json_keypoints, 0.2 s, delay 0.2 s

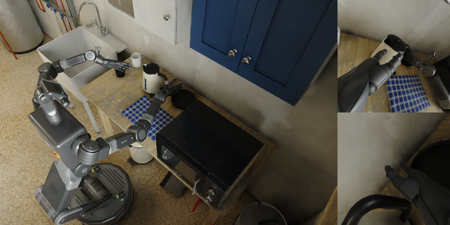R 782 -38 959, 48 84 -25, 75 -55 -37, 49, tips 68 88 86, 34 146 93, 6 156 99, -23 148 93, -50 126 78. L 530 172 1094, -17 -90 -41, -96 7 26, 49, tips 69 -88 87, 34 -146 93, 6 -157 98, -23 -148 93, -49 -124 82. Camera -132 -910 2261, 44 42 -80, 68 -73 0
{"right": {"points": [723.7, -138.3, 989.9, 755.9, -19.0, 972.1, 807.4, -56.4, 946.6], "thumb": [68.3, 87.5, 86.3], "index": [34.3, 146.3, 93.0], "middle": [5.5, 155.8, 99.4], "ring": [-23.2, 147.7, 93.2], "little": [-50.4, 126.4, 77.5]}, "left": {"points": [550.5, 279.5, 1142.7, 496.8, 174.2, 1102.8, 562.9, 169.6, 1084.9], "thumb": [68.5, -87.7, 86.8], "index": [34.4, -145.8, 92.9], "middle": [5.8, -156.8, 98.0], "ring": [-23.0, -147.9, 93.5], "little": [-49.3, -123.7, 81.6]}}

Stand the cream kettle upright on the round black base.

{"right": {"points": [721.8, -149.8, 996.8, 752.4, -29.4, 984.6, 803.9, -64.6, 957.2], "thumb": [69.0, 87.6, 86.9], "index": [34.4, 146.4, 93.0], "middle": [5.5, 156.9, 97.7], "ring": [-22.8, 147.2, 93.7], "little": [-58.5, 122.6, 77.5]}, "left": {"points": [551.5, 280.0, 1142.1, 497.9, 174.7, 1102.2, 563.7, 170.1, 1084.3], "thumb": [67.8, -88.0, 86.8], "index": [34.6, -145.3, 93.7], "middle": [5.8, -157.2, 98.0], "ring": [-23.2, -148.3, 93.7], "little": [-49.7, -124.4, 81.6]}}
